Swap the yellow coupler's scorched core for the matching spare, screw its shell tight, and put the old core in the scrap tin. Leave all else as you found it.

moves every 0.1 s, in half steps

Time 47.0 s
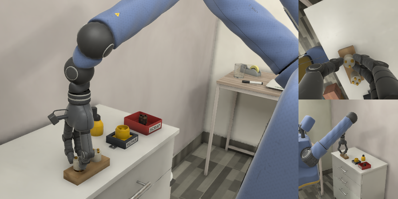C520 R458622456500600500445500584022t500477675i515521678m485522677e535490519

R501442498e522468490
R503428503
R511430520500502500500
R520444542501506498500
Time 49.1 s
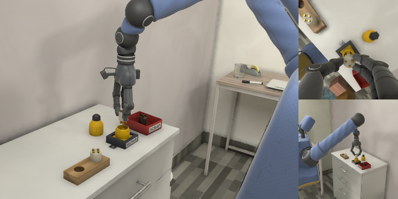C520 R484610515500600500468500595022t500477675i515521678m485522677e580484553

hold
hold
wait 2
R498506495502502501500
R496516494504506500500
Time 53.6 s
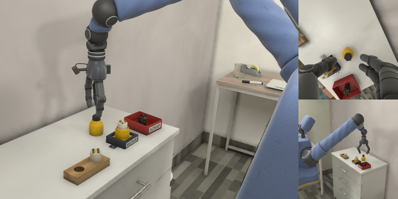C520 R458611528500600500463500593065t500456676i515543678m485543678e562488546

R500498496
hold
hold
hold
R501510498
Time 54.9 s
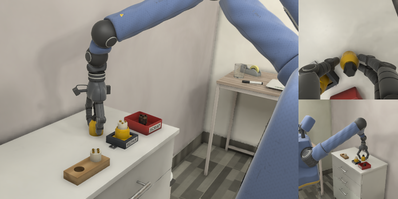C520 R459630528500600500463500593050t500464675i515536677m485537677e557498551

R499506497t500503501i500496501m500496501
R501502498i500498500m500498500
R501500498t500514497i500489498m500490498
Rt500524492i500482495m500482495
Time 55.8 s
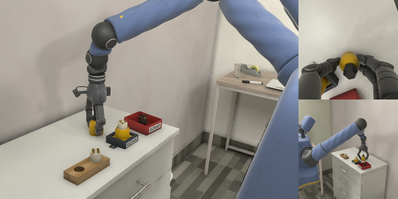C520 R459631528500600500463500593041t500469676i515533678m485533677e556499551

R504472495
R507452494
R510434492
R516422490
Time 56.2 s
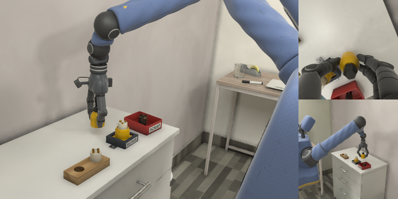C520 R461620527500600500463500593041t500469676i515533678m485533677e560494550

R524418487
R536432479e541460492
R551452470e544468500
R565476464e545480512
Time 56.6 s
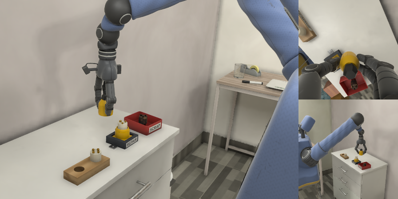C520 R469608522499600501463499593041t500469676i515533678m485533677e570485548

R570492462e544490518
R562502465498500499500e536496517
R550502472
R535502481
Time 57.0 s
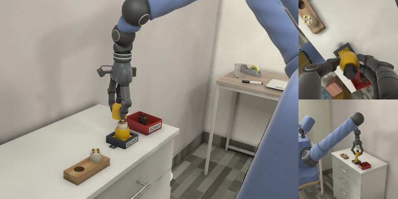C520 R482608516499600500463499593041t500469676i515533678m485533677e578483551

R522500486
R511500490
R507498494
R504498495
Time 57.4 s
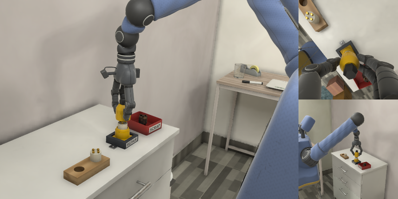C520 R484609515500600500463500593041t500469676i515533678m485533677e580483552

hold
hold
hold
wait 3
R498510495503500499500
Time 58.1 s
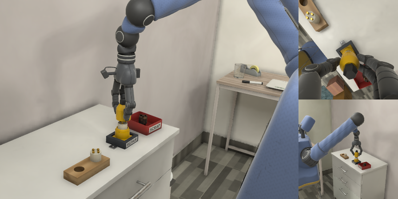C520 R484609515500600500463500593041t500469676i515533678m485533677e580483552

R499522493
R499530493503500499500
R498528495502500501500
R500522496
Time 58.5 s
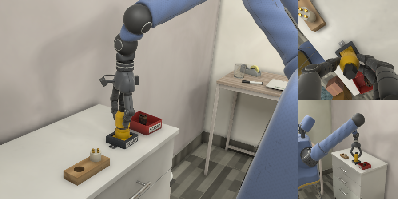C520 R484615514500600502463499593041t500469676i515533678m485533677e576485553

R502514496502500501500
R502510496
R499506497
R499502497
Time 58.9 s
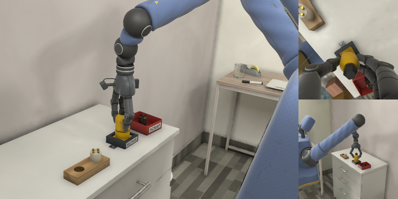C520 R484618514500600502463498593041t500469675i515533678m485533677e575486553

R499500497
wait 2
R499500497500520500500
R497500497500544500500
R497500497500572500500e492518512
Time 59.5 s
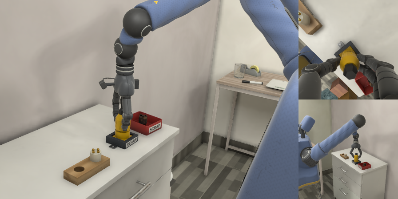C520 R484618514501600502477498597041t500469675i515533678m485533677e575488554

R497500497501592503500
R496500498501600503500
R496500498500602500500e491530520
R496500498500604500500
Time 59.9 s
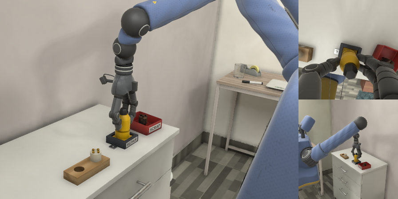C520 R483618514501600501546498589041t500469675i515533678m485533677e574493558

R499500497500602500500
R499500497500600500500e497530521
R498500499500602500500
R499500497502602501500
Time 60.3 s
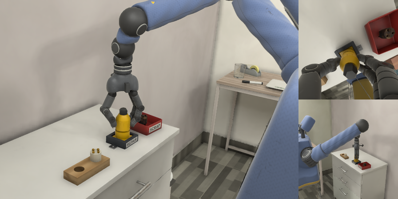C520 R483618515502600500594498534041t500470675i515533678m485533677e573498562

R501500498502600501500e502530521
R501500498500598500500
R501500498499598502500e503528521
R502500496499598502500
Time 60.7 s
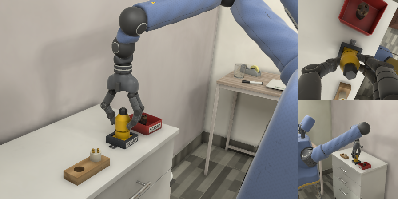C520 R483618515501600498593498463041t500469675i515533678m485533677e574504566

R503500497500598500500
R503500497500596500500e503526517
R503500497502598501500i500478494m500477493
R502500495502598501500
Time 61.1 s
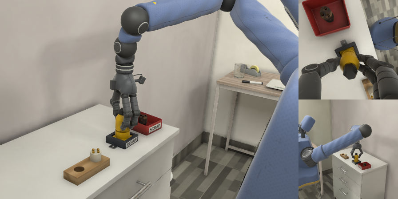C520 R484618516500600498545498411041t500469675i515533678m485533677e575508569

R502500495499598502500e504526515
R502500495499598502500
R502500495499598502500
R502500495500596500500e498516508
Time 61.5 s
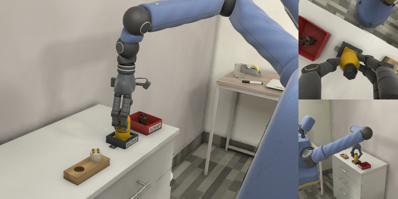C520 R484618516498600498475498403041t500469675i515533678m485533677e576513572

R502500492500592500500e503484493
R502500492500590500500e502480490
R502500492499592502500e500502500
R501500494499594502500t500523492i500482496m500481495e497516507
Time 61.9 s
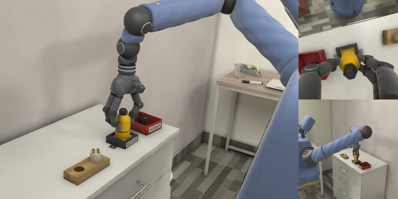C520 R485618515498600500419498441041t500469675i515532678m485533677e576511571

R501500494499580502500t500509498i500493499m500493499e500492496
R499500493500560500500t500499500i500501500m500501500e502464481
R499500493500534500500t500498500i500502500m500502500e503470484
R500500496t500498500i500503500m500503500
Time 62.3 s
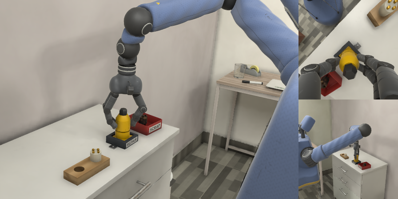C520 R485618514498600500402498482045t500466676i515534678m485534678e576506568

Rt500497500i500504500m500504500
Rt500494500i500504500m500505500
Rt500494500m500503500
Ri500502500
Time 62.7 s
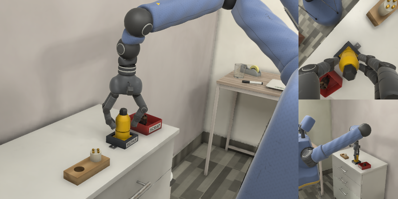C520 R485618514498600500402498483055t500461676i515538678m485539678e576506568

R501498498500484500500t500499501e504482491
R500498500500464500500t500500501
R501496498500438500500e506482492
R500498500500416500500
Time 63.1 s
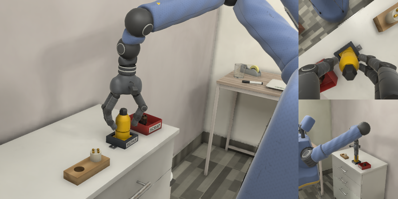C520 R485618515498600500406498465057t500460677i515539678m485539678e577502566

R497496501500406500500
R497498501500402500500e502484490
R498498499500404500500
R498496499502404501500e500480485
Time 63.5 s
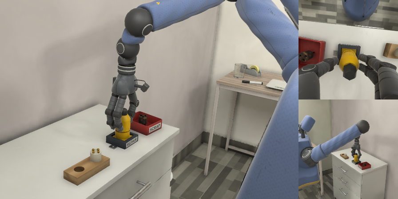C520 R484618515498600498458497409056t500460677i515539678m485539678e578498564

R498496499503404499500
R498496499501404498500e495480482
R496498498501402498500
R497498497500402500500e496478480
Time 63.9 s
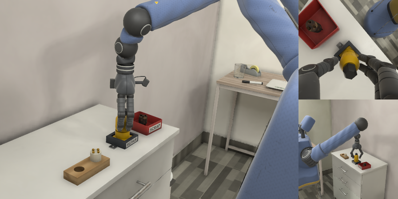C520 R484618516500600498528498404056t500460677i515539678m485539678e577493560

R497498497500402500500
R499496497500404500500
R499496497501404498500e493476477
R497498497501402498500
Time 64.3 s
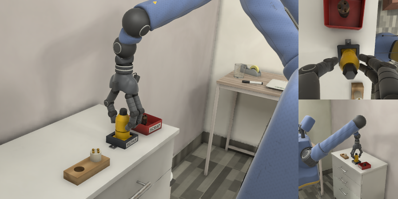C520 R484618515501600498584498446056t500460677i515539678m485539678e576488555

R498496495500400500500e492472470
R500498496500398500500
R500496496500398500500
R500498496500398500500e494474469
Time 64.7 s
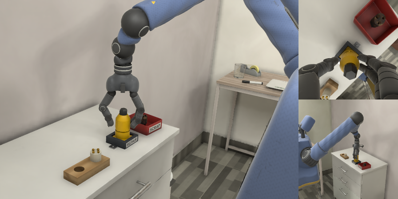C520 R483618515502600499598498518056t500460677i515539678m485539678e574482548

R501496494500398500500
R502496495501398498500
R503498497501398498500e496476470
R502496496500398500500
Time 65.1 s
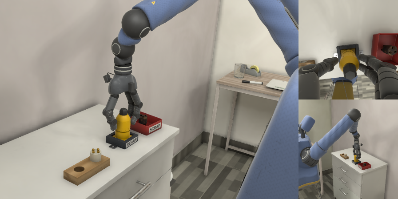C520 R483618514502600501559498581056t500460677i515539678m485539678e574475541

R502496496500400500500
R503496497500404500500t500505500i500495500m500496500
R503498497500422500500e502502505
R502498496500446500500t500505500i500495500m500496500e503524532
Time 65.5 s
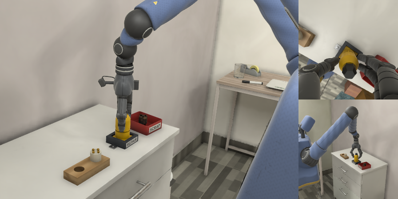C520 R484618514501600502495498600050t500463677i515536678m485537678e575472537

R501498498500474500500t500505500i500495500m500496500e500532538
Rt500505500i500495500m500496500e498526528
Rt500500499i500499500m500496500
R500498496500506500500t500506498i500496499
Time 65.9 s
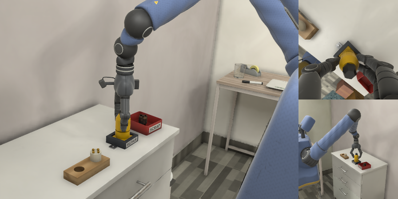C520 R484618514500600502484498599045t500466677i515533678m485534678e575476543

R500498496500524500500t500518494i500487496m500488497
R499498497500546500500t500528490i500479494m500481494
R499498497500572500500t500529489i500477493m500478493
R499498497500590500500m500478493
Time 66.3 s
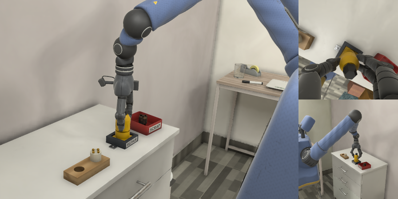C520 R484618514501600502516498599041t500468676i515532678m485533678e575479546

R499498497500600500500i500477493e495530526
R499498497502602501500
R499498497502602501500
R499498497499602502500e499532530
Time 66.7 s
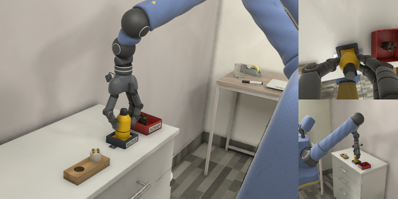C520 R484618514502600501579498562041t500469676i515532678m485533677e574485551

R499498497499602502500
R501498498500602500500
R501500498500600500500e501532527
R499500497499602502500
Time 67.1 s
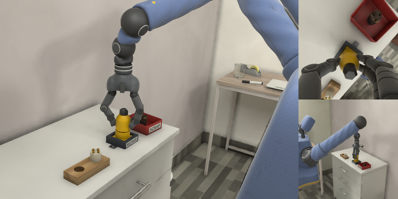C520 R484618515502600499600498492041t500469676i515532678m485533677e575491557

R502500496499602502500
R502500496500598500500e502530525
R501500498500596500500
R500500496500592500500e501522516
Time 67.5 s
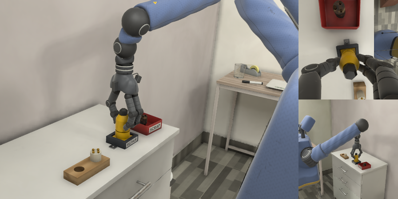C520 R484618515501600498575498433041t500468676i515532678m485532677e576497562

R502500496500592500500e503510508
R500500496502592501500
R500500496501594503500e501520516
R500500496499596502500
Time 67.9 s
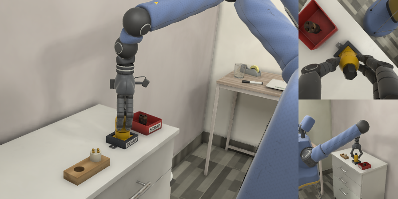C520 R484618515499600498507498400041t500468676i515531678m485532677e577499564

R502500496499598502500e501524516
R501500494500598500500
R501500494500598500500
R501500494499598502500e498524514
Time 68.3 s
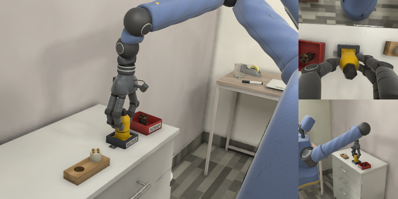C520 R484618515499600499439498421041t500468676i515531678m485532677e576504567

R500500496499596502500
R500500496499590502500t500519494i500485496m500486496e497510503
R498500495500572500500t500504499i500496499m500496499e499484488
R500500496502550501500t500499500i500501500m500501500e500480487
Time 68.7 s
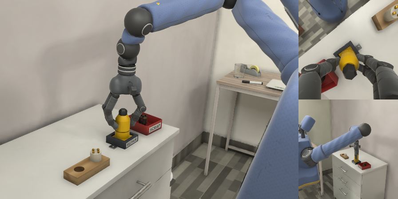C520 R484618515498600500404498473042t500467676i515531678m485532677e576504567

R500500496502524501500t500498500i500503500m500502500
R500500496500508500500t500498500i500504500m500504500
R499498497t500496500i500505500m500505500
Rt500495500i500505500m500505500
